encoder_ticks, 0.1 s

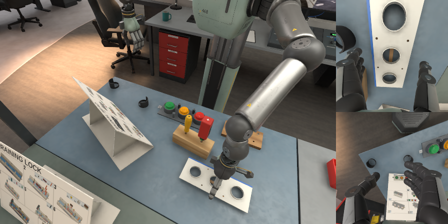R joints 129 53 -124 124 -76 17 63, 444 -277 317, 0 0 -100, -6 100 0, 56, tips 0 -38 145, 23 36 147, 0 36 147, -23 36 146. L joints 85 40 -123 57 -57 16 -52, 609 432 62, 0 -1 -100, 96 27 0, 126, tips 0 76 145, 23 -74 146, 0 -74 147, -23 -74 146. Torso joints 834. Base. Camera 965 475 759, -50 -46 -73, -69 72 2
3511,2650,641,3454,1182,2247,2761,56,0,-38,145,23,36,147,0,36,147,-23,36,146,3020,2504,651,2693,1402,2229,1459,126,0,76,145,23,-74,146,0,-74,147,-23,-74,146,834,0,0,2048

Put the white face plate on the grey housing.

3511,2650,641,3453,1182,2247,2761,56,0,-37,145,23,37,147,0,36,147,-23,35,146,2983,2486,652,2659,1429,2232,1457,126,0,76,145,23,-74,146,0,-74,146,-23,-74,146,834,0,0,2048
